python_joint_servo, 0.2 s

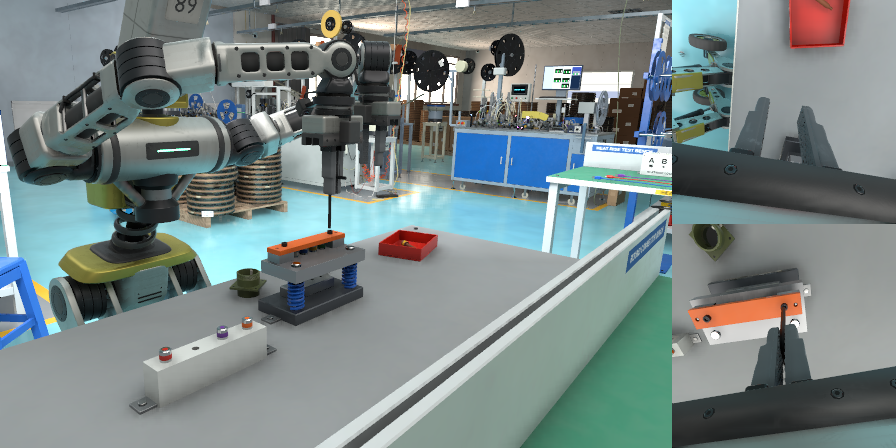R joints 119 -10 -102 54 -57 94 57, 460 88 997, 0 0 -100, -7 100 0, 5. L joints 133 64 -106 105 -66 107 -48, 375 310 1021, 0 0 -100, 100 -1 0, 30. Torso joints 285. Base. Camera 1032 -566 1143, -63 74 -24, 75 66 2
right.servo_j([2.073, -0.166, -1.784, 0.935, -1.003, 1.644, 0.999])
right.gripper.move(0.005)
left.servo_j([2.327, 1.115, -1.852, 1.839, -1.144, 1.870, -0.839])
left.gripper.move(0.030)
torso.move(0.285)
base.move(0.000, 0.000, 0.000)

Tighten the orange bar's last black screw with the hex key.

right.servo_j([2.039, -0.166, -1.721, 0.930, -1.070, 1.672, 0.496])
right.gripper.move(0.000)
